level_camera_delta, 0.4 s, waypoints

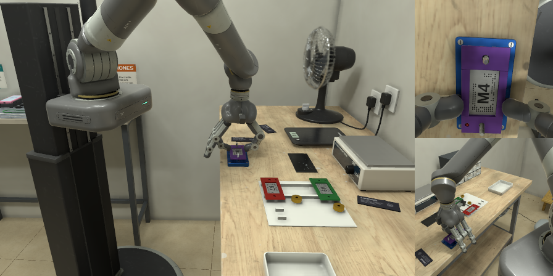R 97 432 960, -2 100 -1, -100 -2 3, 41, tips 0 -34 158, 30 99 175, 0 30 160, -30 95 176. Camera 459, 0 38 93, 100 1 0

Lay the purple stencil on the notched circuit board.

R500500500500500500509t500495500i500506497m500504500r500507497
